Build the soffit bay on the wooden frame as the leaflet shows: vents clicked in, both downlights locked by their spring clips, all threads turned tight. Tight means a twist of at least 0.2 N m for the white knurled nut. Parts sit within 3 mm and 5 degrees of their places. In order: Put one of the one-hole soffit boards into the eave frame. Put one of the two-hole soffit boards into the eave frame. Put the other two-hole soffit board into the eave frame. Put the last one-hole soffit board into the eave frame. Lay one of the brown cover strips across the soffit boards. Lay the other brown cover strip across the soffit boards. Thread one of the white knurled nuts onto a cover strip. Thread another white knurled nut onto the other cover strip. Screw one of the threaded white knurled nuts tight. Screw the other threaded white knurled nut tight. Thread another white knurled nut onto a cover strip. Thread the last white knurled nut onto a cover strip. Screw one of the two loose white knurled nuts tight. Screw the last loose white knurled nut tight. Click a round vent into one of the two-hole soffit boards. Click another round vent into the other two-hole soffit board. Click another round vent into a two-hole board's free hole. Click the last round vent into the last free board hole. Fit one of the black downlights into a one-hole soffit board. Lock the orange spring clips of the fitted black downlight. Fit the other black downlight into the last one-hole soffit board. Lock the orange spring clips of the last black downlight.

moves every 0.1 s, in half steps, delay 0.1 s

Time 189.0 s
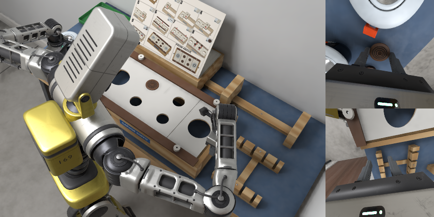C554 R557797422500600500557500582045e547749351 L390836555500600500459500409056e348756502

hold
hold
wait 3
L500478500
L502454499e495502487
L507428495
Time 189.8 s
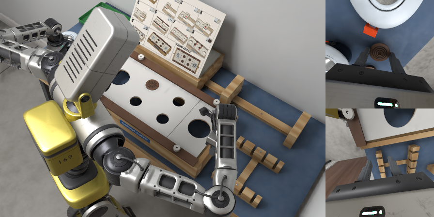C554 R557797422500600500557500582045e547749351 L390833555500600500459500409056e348756500

L516412492
L543418479501500502500e498488501
L569436467e506500515
L585452458
L590462454499500503500
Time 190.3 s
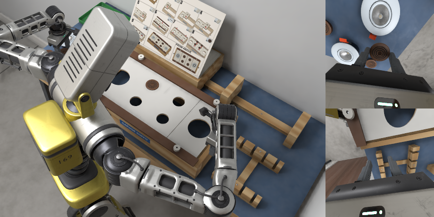C554 R557797421500600500557500582045e547749351 L401813549499600501459501409056e348754502

L591468454
L593470453501500502500e543498565
Re501498497 L595474452501500502500
L595480452501500502500
L595486452501500502500
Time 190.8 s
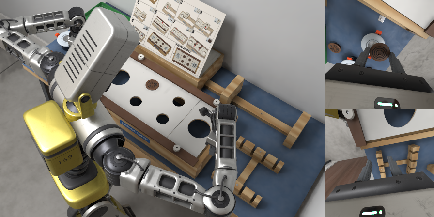C554 R557797422500600500557500582045e547748351 L427804537497600502459500409056e361751520

L595492452
L597496451500500500500
L597498451501500502500
L595498452
L595496452501498502500e624484544
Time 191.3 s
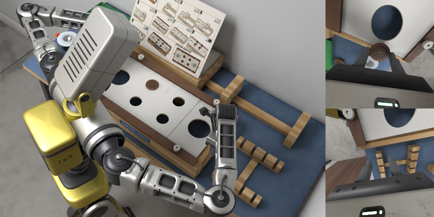C554 R557797422500600500557500582045e547748351 L453803524494600503459500409056e389747539

L597496451e630480531
L598496453e627480517
Re502498499 L597498451501502502500e627486506
L597496451
L597498451
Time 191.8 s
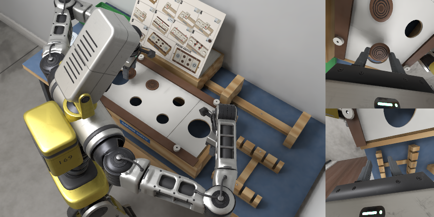C554 R557797422500600500557500582045e547748351 L479802510492600503459500409056e424743543

L595498452502500499500
L597496451503500501500
L597496451
L597498451501500502500
L595500452
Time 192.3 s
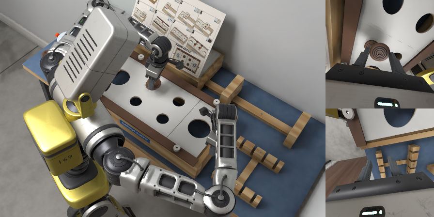C554 R557797422500600500557500582045e547748351 L505801497490599505459500409056e454743533

L588502457
L576504464500500500500
L548510479
L520516492
L504514500
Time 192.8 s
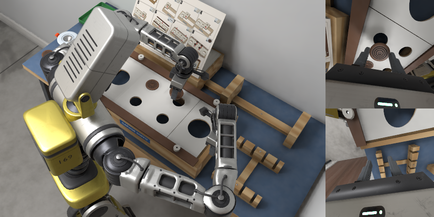C554 R557797421500600500557500582045e547748351 L524803488489599505460500408056e468744522

L501508502
L503504501
hold
L500502500
hold
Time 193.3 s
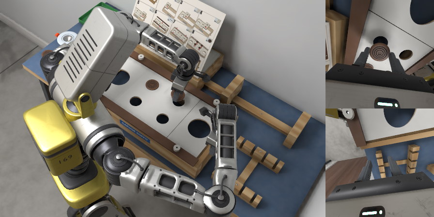C554 R557797422500600500557500582045e547748351 L524804488489599505460500408056e468745522

hold
hold
L506522498502500499500
L511542496
L507540497
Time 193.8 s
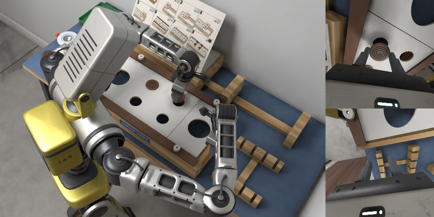C554 R557797422500600500557500582045e547748350 L525809487489599505460501409056e470747521

L504524499
L504512499500500500500
L506506498499500498500
L504504499496500489500
L498506501489500478500e468498534
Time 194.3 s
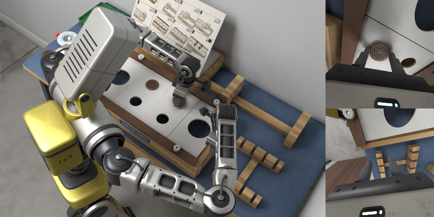C554 R557797421500600500557500582045e547748351 L526813487492600504460501408056e469749521

L498506501491500482500
L498504501
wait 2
L500500500
hold
L500502500
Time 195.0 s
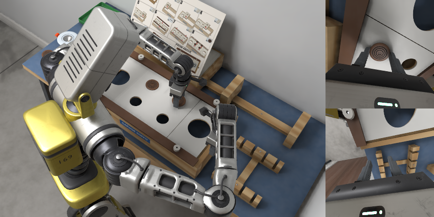C554 R557797422500600500557500582045e547748351 L526814487500600500460500408056e466749525

L500508500
L500514500
L500516500
L500522500
L500524500
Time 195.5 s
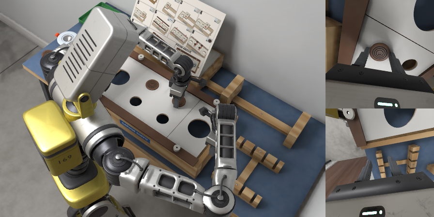C554 R557797421500600500557500582045e547748351 L526815487500600500460501408056e466750525

L500522500
L500514500
L500508500
L500500500
L500494500
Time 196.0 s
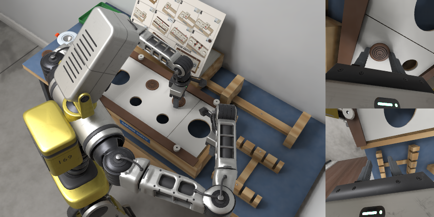C554 R557797422500600500557500582045e547748350 L526815487500600501460501408056e466750525

hold
hold
L500492500500502500520
hold
L500492500
L500496500
